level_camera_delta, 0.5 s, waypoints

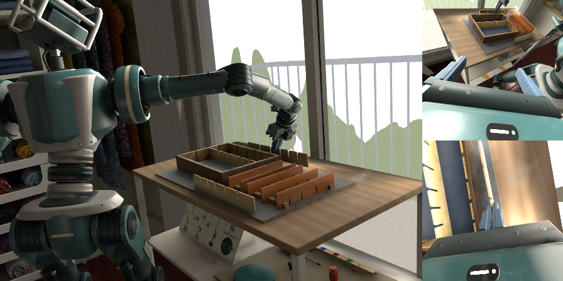R 203 407 1498, -27 87 42, 83 -1 56, 2. L -527 209 1569, 86 50 -12, -10 -7 -99, 110. Base. Camera 479, -2 23 97, 99 11 0

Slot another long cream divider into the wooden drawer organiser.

R451427496499500501498 L500500500 B500500500
